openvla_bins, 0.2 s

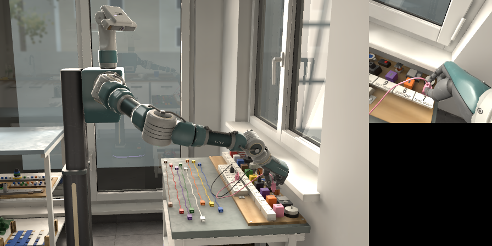R 328 222 1401, 0 84 54, 100 -4 7, 5, tips 14 33 124, 16 60 125, 7 45 63, -10 42 56, -21 41 51. Base. Camera 1434, 1 -98 -20

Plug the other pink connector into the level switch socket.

142 146 131 137 129 129 0 128 130 128 129 126 127 128 128 128 128 128 128 128 128 128 128 128 128
